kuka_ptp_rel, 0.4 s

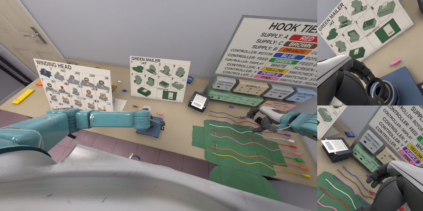R joints 72 82 -90 125 43 -51 60, 420 -352 222, 0 0 -100, 100 0 0, 57, tips 15 11 124, 24 83 125, 6 83 125. L joints 39 36 -78 118 6 -93 94, 383 149 100, 0 0 -100, -95 -32 0, 42, tips 16 -19 124, 23 -77 125, 7 -76 125. Torso joints 422. Base. Head 14 55. Camera 105 18 668, 56 14 -82, 24 -97 0

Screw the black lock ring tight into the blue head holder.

R: GRIP(57.7)
L: PTP_REL {A1 -1.12, A2 -0.26, A3 -0.54, A4 -2.22, A5 -1.36, A6 2.21, A7 0.45}
L: GRIP(27.4)
